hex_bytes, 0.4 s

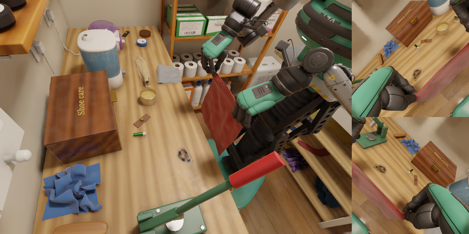R 177 391 539, 17 98 5, -88 17 -45, 0, tips 13 42 124, 22 49 125, 2 48 126, -13 47 122, -28 48 110. L 241 391 335, 17 98 4, 98 -17 8, 0, tips 15 -43 124, 21 -51 126, 4 -51 126, -12 -47 122, -28 -48 110. Base. Camera 614, 7 78 63, 100 -10 0

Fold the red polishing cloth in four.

800800800800800800FFF800800800800800800800800800800800800800800800800800800800800800FFF800800800800800800800800800800800800800800800800800800
